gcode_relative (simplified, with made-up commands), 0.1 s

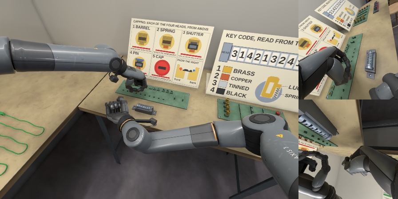R 529 191 918, 81 37 46, 16 61 -78, 0, tips 38 63 102, 25 42 64, 6 40 65, -13 37 59. L 604 110 881, 1 0 -100, -49 87 0, 0, tips 17 -38 107, 24 -50 109, 6 -45 66, -13 -42 59. Base. Head 6 46. Camera 130 8 1323, 69 7 -72, 10 -99 0

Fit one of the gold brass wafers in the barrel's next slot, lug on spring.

T2 G91 G1 X-13.3 Y-5.7 Z0.0 A0.0 B0.0 C-7.0 S0.0
